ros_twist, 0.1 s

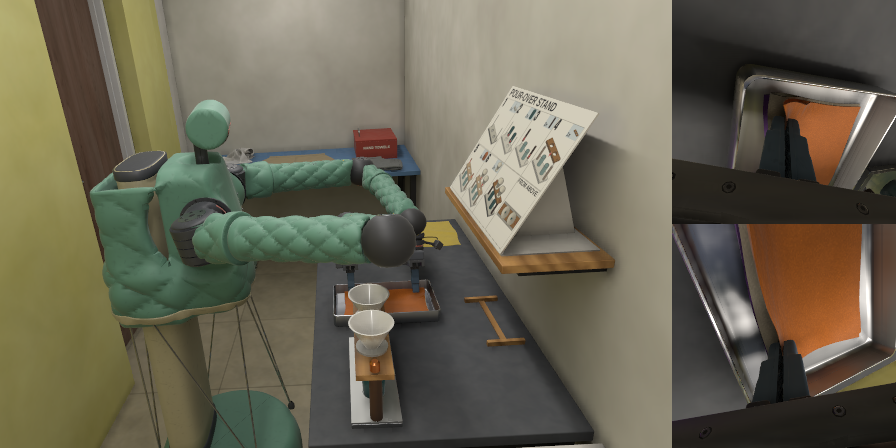R 485 -122 855, -2 -37 -93, -5 -93 37, 2. L 686 -131 854, -2 -37 -93, -4 -93 37, 2. Base. Camera 398 -1450 1626, 4 93 -38, 100 -6 -6

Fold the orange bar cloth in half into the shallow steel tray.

right_twist: {linear: {x: -0.001, y: 0.000, z: -0.003}, angular: {x: 0.00, y: 0.00, z: 0.00}}
right_gripper: {position: 0.017}
left_twist: {linear: {x: -0.001, y: 0.002, z: -0.005}, angular: {x: 0.00, y: 0.00, z: 0.00}}
left_gripper: {position: 0.017}
cmd_vel: {linear: {x: 0.000, y: 0.000}, angular: {z: 0.00}}
